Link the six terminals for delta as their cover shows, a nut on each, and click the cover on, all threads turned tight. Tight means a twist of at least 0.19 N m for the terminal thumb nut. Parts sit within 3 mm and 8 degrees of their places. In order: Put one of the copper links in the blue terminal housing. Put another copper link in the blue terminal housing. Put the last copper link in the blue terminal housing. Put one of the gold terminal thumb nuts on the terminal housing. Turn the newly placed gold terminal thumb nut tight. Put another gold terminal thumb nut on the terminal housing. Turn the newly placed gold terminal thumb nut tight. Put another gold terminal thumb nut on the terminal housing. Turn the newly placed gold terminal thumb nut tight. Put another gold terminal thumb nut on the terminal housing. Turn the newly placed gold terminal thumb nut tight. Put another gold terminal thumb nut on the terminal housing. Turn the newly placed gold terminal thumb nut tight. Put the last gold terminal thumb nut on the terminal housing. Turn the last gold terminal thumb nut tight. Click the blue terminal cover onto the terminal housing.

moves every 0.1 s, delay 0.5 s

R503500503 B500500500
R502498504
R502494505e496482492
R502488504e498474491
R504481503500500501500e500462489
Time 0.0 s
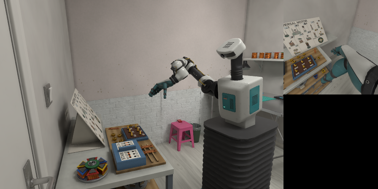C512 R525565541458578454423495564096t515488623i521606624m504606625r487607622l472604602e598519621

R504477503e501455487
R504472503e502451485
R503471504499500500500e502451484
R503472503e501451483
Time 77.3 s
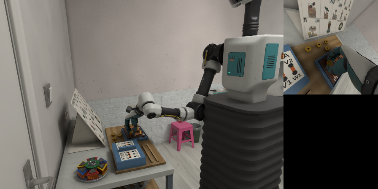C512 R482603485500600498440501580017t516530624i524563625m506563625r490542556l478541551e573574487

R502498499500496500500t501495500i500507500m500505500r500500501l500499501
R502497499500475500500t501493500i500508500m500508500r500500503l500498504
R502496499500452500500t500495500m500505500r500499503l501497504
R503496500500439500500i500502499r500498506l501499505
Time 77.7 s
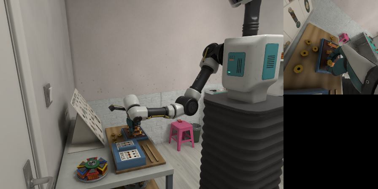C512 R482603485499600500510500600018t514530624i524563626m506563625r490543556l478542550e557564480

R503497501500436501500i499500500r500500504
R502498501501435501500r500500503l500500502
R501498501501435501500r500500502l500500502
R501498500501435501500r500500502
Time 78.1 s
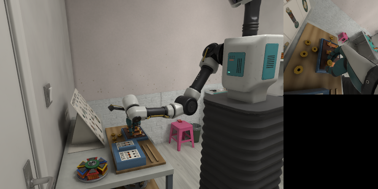C512 R482602485500600499502501600029t515525624i524569626m506569625r490542557l478541552e558565480

R501498500500436501500r500500502l500500502
R501499500500438500500r500500502
R501498500500440500500
R501499499500440500500l501500501
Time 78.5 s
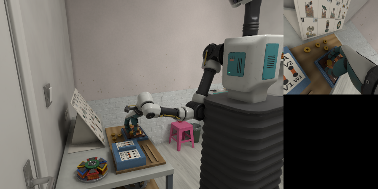C512 R482602485500600499428501570034t515522624i523572625m506571625r490541562l479540557e575576489

R501499499499441500500
R500499499499441499500
R500498500500440499500i500498500r500499501
R499498500500439499500t500502500r500499500
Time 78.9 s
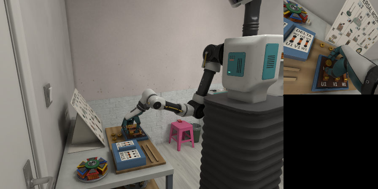C512 R482602485500600500400500493034t515522624i523572626m506571625r490541565l478539559e579579509

R499499500500439499500t500507499i500496499m500497499r500500498l500500498
R499499500499439499500t500511501i501495500m500489501r499500500l500499500
R500499499500438499500m500490501r500500501l500500501
R501498499499449499500t500502501i500496501m500496501l500500501
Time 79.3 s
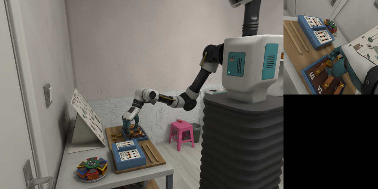C512 R483602485499600500435500424034t515522624i523572626m506571625r490541565l479539560e570571529

R502498499500469499500t500501499i500499500m500498499
R503498500t500506498i499498499m500498499r500500499l500500499
Rt500510497i499497498m500496498r500500497l500500497
Rt500507498m500497499l501500497
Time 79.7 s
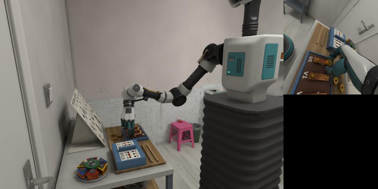C512 R482602486499600501509501400025t515528624i523567625m506568625r490540565l479539559e554563525

R502498499500503500500t500508498r500500497
R501498500500521500500t500509497m500496498r500500497l501501497
R502498500500542500500t501511497i500496500m500495498
R502498500500557500500t501508498i500498500m500496499r500500497l500500498
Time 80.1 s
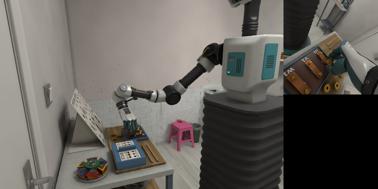C512 R482602485500600499554500416019t516530625i524565626m506563626r490540566l479539560e544557514

R503498500500561500500t501508498i500496499m500495498r500500497l500500498
R502498499499562500500t501510498i499496499m500494498l500500498
R502498499499562501500t502510497r500501498l500501498
R502498498500562501500
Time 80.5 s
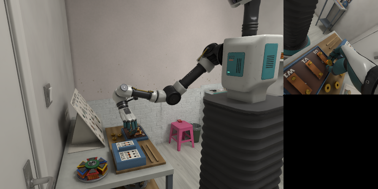C512 R482603485500600500547500412018t515531624i523565625m506563625r490540562l479539556e545559516

R502498498500561501500r499501498l500501499
R501498498500559500500m500493497r499501499l500501499
R501498498500559500500
R501498498500560500500
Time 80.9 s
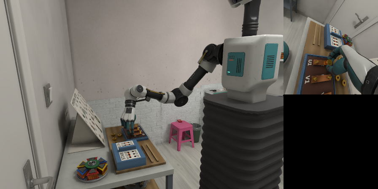C512 R482603486500600500472500404018t514532624i524565625m506564626r491540559l479540553e561566530

R501498498501562500500i499495499r500501499
R501498498501564500500
R501498498501565500500
R500498498501565500500
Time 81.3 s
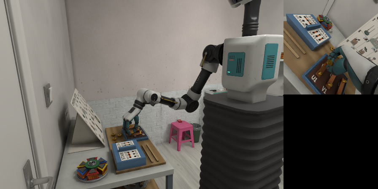C512 R483603486500600499412500452017t515532624i524565625m506564626r490541557l478541552e576576522

R500498498501565499500
R500498499501566499500
R500498499501565499500
R500497499501558499500t501507498i500497499m500496499r500501500
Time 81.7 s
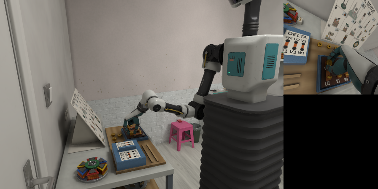C512 R483603485500600498405501531017t515532624i524565625m506563625r490542556l478542551e580579499

R501497499501537499500t500502500i500499500m500499500r500501500
Rt500499500i500502500m500502500r500499500
Rt501497500i500504500m500504500r500499500
R501497499500493500500t501493500i500507500m500507500r500499501l500500501
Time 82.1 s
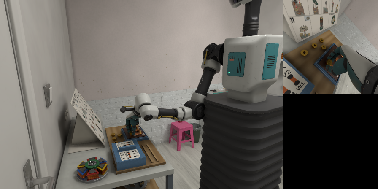C512 R482603485499600498461501592017t515531624i523564625m506563625r490542556l478542551e568572484

R501496499500472500500t501492500i500507500m500506500r500498503
R502496499500451500500t500495500i500504500r500499506l500498505
R503497500500439500500i500501500r500499504l500499503
R503497501500437501500r500500503l501497504
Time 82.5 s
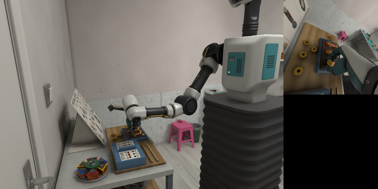C512 R482603485499600500513500599019t514530624i524565625m506564625r490542556l478542551e556564480

R502498501501436501500r500500502l501499503
R501498501501436501500r500500502l501499503
R501498500501436501500r500500502
R501498500500437500500t500501500m500499500r500500503l500500502
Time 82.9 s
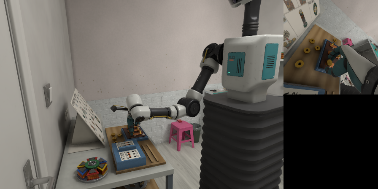C512 R482602485500600499482501598034t515522624i524572625m506571625r490540559l478541553e563568481

R501499500500438500500t500506499i500497499m500497499r500500501l500501501
R500499500500440500500t500507500i500493500m500493500r500500501l500500501
R501500499500442500500t500501500i500499500m500499500
R501500499499443500500t500499500i500499500m500499500r500500501
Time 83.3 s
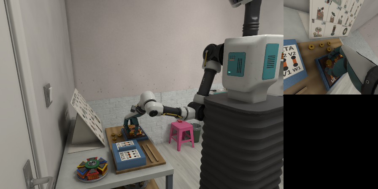C512 R483602485500600500414500552034t515522624i524572625m506571625r490540563l479539558e578577493

R501499499499459500500t500503500i500495500m500495500
R500498500t500503500i500496500m500495500
Rt500504500i500496500m500495500
Rt500504500i500501500m500501500
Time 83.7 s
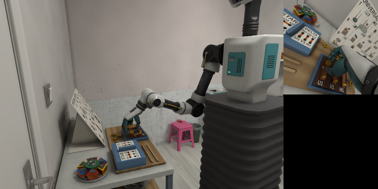C512 R483602485500600500404500473027t515527624i524569625m506568625r490540565l479539559e578578515

R501499500500500499500t500502499i500499499m500498499
Rt501506498i499497499m500496498r500501498l500501498
Rt501510497i499494498m500493497r500500497l501500497
Rt501514496i499492498m500491497l501500497
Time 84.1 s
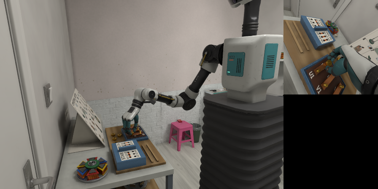C512 R482602485499600500432499427021t515529624i524565625m506565626r490540566l479539560e571572529

Rt502517495i499491498m499490496r500500497l501501497
R501499499500506500500t501513496i499494498m499492497r500500497l501500497
R501500499500521500500r500500497l500500498
R502501499500536500500i499494498r500500497l500500498
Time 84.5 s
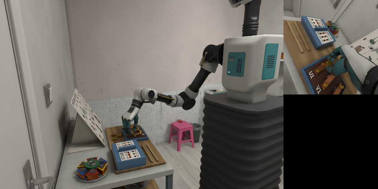C512 R483602485500600500432500426020t515530624i524564625m506565625r490540566l479539559e571572529

R502500499500544500500t501514496l500500498
R501500499500546500500t502516495i499492498m500491497r500501497l500501498
R501501499501546500500t502518494i498491498m500489496
R501501499501543500500t502519494l500501499
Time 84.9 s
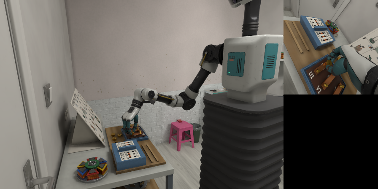C512 R482602485500600500429500430017t515531624i524563625m506563625r490540561l480539555e571572529

R501501499501536500500r499501499l500501499
R501501499500529499500i498491497
R501501500500526499500
R501501500501525499500t506519493r500501499l500501499
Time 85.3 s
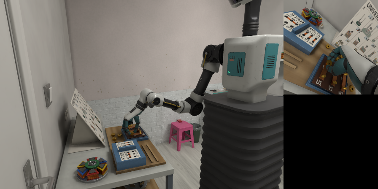C512 R483602485500600499402499479017t515531623i524563625m506564625r491540558l479540552e578578516

R501501500501526499500
R502500500501526499500t508519493r500502499
R501500500500526500500
R501500500500525500500
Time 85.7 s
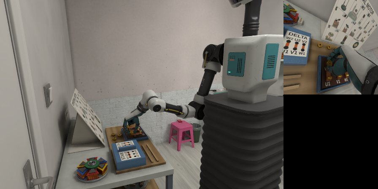C512 R482602485499600499403500524016t512531623i524562625m506564625r490541557l478541551e580579501

R501500500500525500500
R502500500500526499500t510519494m499488495
R502500500500526499500
R502500500500526499500
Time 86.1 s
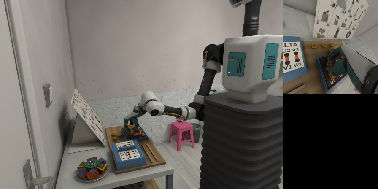C512 R482602485500600499416500554016t511532623i524562625m506564625r490543556l478542551e578577493

R502500500500526499500
R502500499500526500500t512520493
R500499498500525500500
R500499498500522500500t513520494i498490497m500491497
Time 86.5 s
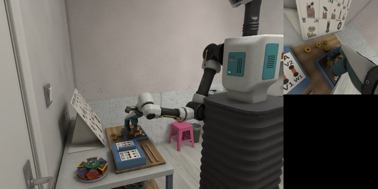C512 R482602485499600499438500579016t511532623i524561624m506564625r490543556l478542551e574575487

R500499499500514499500
hold
Rm499489495
hold
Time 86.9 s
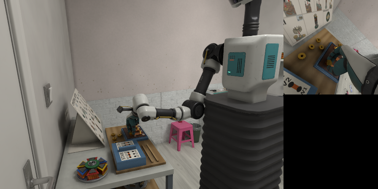C512 R482603485499600500467500595016t511532623i524563625m506562624r490543556l478542551e568571483

Rt508517494i498492497m500490495
Rt504507498i499497499m501496499
R501498499t500499500i500501500m501501501
Rt500497500i500503500m500503500
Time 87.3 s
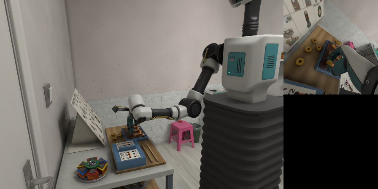C512 R482603485500600500483500599016t514531624i524562625m506563625r490543556l478542551e563568481

Rt501495500i500505500m500504500
Rt502492500i500508500m500507499r500498504l500498503
R501497500500499501500t501496500i500505500m500503500r500499504l500499503
R501497500500489501500i500501500r500497504l501497504
R502498500500475500500r500499505l501499505
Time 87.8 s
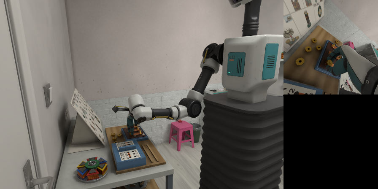C512 R482603485500600500483500598018t513530624i524563625m506564626r490543556l478542551e563568481

R502498500500465500500t500501501m500499500r500499505l500500503
R502497500500463500500t500502501i500498501m500496500r500500505l500500504
R502497500500473501500t500509501i500496501m500495500
Rt500505500m500495500
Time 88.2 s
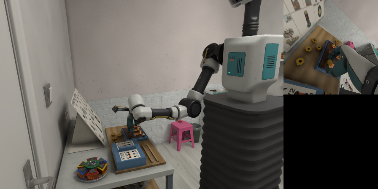C512 R482603485500600500483500599032t515523624i524570625m506570625r490542559l478541553e563568481

Rt500506500i499494500m500495500
R500499499500500500500t500503499i499498499m500499499
Rt501507498i499496499m500498499r500500499l501500499
Rt501511496i499495498m500496498r500500497l501500497
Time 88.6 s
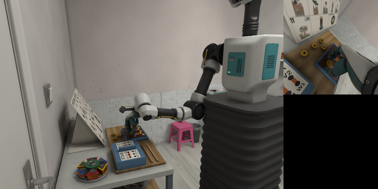C512 R482602485500600499447501585029t515524624i524569625m506569625r490540564l478540557e571573485

Rt501511497
Rt502513496i499494498m500494498r500500497
Rt503520493i499490497m499491496r500500497l500500498
Rt503522492i499489497m499490496l501501498
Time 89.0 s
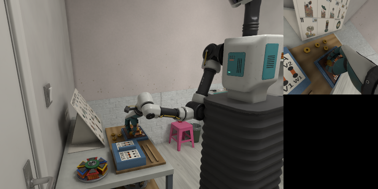C512 R482602485500600499437500578020t515529625i524565626m506564626r490540566l478539559e573575486

R501499499r500500497l501501498
R501500500500503500500r500500497l500501498
R500500500500512500500l500500498
R500500499500520500500t503523492i498489496m500490496r500501497l500500498
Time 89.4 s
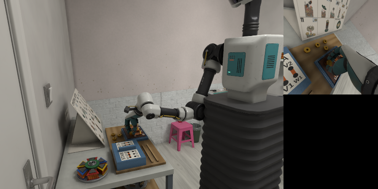C512 R482602485500600499437500578018t515531624i523564625m506564625r490540563l479539556e573575486

R500500499501525500500t504526490i497488496m500489496l500501498
R501500500500526500500t505528489i497487496m500488495
R501499500500526500500t506525491i498490497m500489496r499501499
R501499500500522499500t508526490i498489496m500488495l500501499
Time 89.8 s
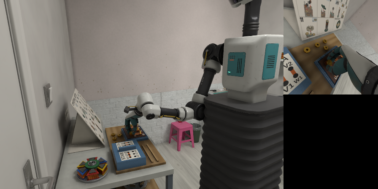C512 R482602485500600499439500579016t514532624i524563625m505563624r490540559l479540553e573575486

R502499500500514499500
Rt511524491i498491497r500502499
hold
Rt513523492i498493497m499488495
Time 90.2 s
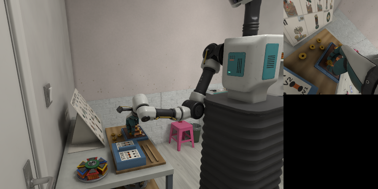C512 R482603485499600500467500594015t511532624i524562625m506564625r490541557l478541551e567571483

Rt511519494i498494498m499490496
Rt504508498i499497499m500496498
R502498500t499499500i500501500m500501500
Rt499497500i500502500m500503500
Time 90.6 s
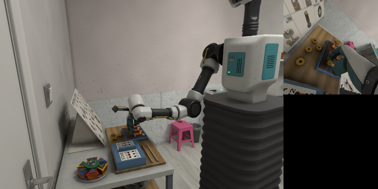C512 R482603485500600500483500599015t509532623i524561625m506564625r490543556l478542550e563568481

R502497500t500496500i500504500m500504500
R502494499t503491500i500508500m500508500r500500503l501498502
R501489499500499500500t504492500i499509500m500504500r500498506l501498505
R497485499500494501500t504495500i499506500r500496505
R493485499500488501500t503499500i499502500r500498505l500499506
R486489500500477500500t502500501i500499501r500501503
